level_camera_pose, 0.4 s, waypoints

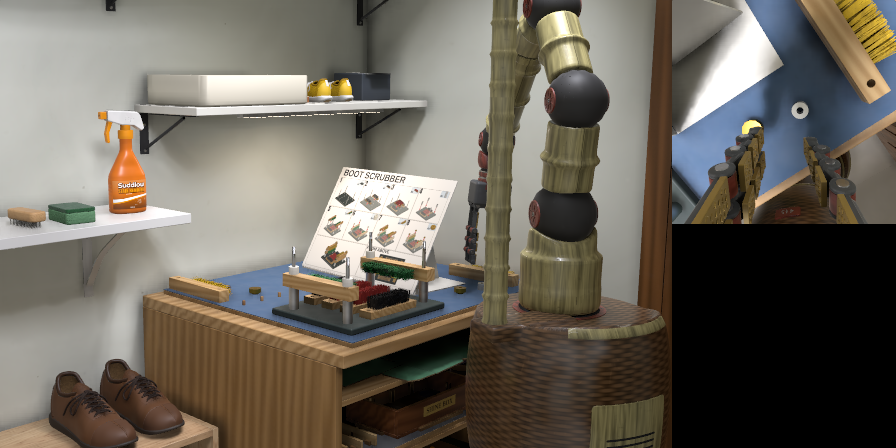R 354 436 2152, -10 100 0, 97 10 20, 40. Base. Camera 541, 0 17 99, 100 -1 0
R588609788490600500597510520040 B500500500

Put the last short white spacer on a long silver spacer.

R591615795500600500598500521040
